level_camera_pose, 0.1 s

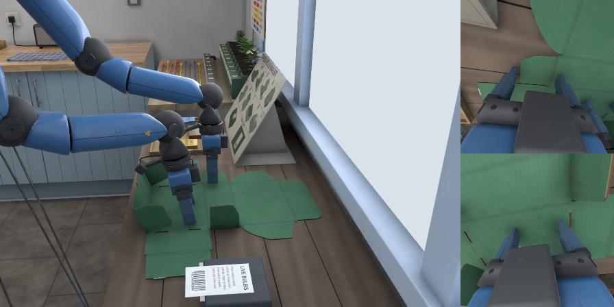R -106 570 934, 17 99 2, 12 0 -99, 80. L -57 568 1134, 1 100 -5, 8 -5 -100, 80. Base. Camera 1447, 0 41 91, 100 1 0
R474642484517599502512500401080 L486642534501600495508495400080 B500500500

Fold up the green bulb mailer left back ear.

R473645484517599502512500401080 L487643533501600495508495400080
